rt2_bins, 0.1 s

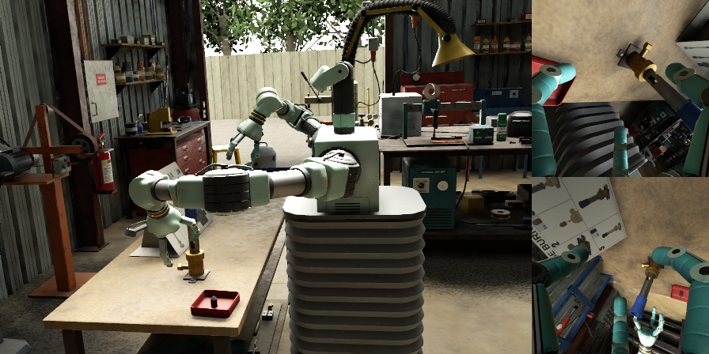R 416 -251 326, 51 18 -84, -63 75 -22, 80, tips 0 -48 147, 41 24 146, -42 24 146. L 500 217 175, 0 -58 -82, 87 -40 29, 110, tips 0 63 147, 54 -31 146, -55 -32 146. Base. Camera 22 1475 653, 16 -96 -22, -99 -15 -5

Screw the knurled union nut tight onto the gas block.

1 128 128 128 128 128 128 111 128 128 128 128 128 128 128 128 128 128 128 128 128 128 128 58 128 128 128 128 128 128 128 128 128 128 128 128
